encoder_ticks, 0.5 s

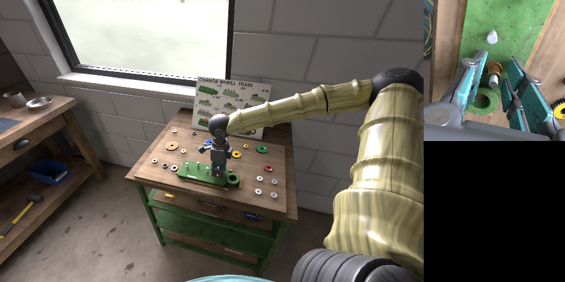R joints 119 65 46 125 90 69 11, 581 -334 60, 0 0 -100, 70 -71 0, 32. Torso joints 676. Base. Head -29 40. Camera 125 -43 675, 67 -38 -64, -49 -87 0
3405,2789,2572,3471,3074,2837,2169,32,676,0,0,2048,1713,2501

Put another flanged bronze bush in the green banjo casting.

3442,2803,2602,3459,3123,2889,2137,32,677,0,0,2048,1714,2500
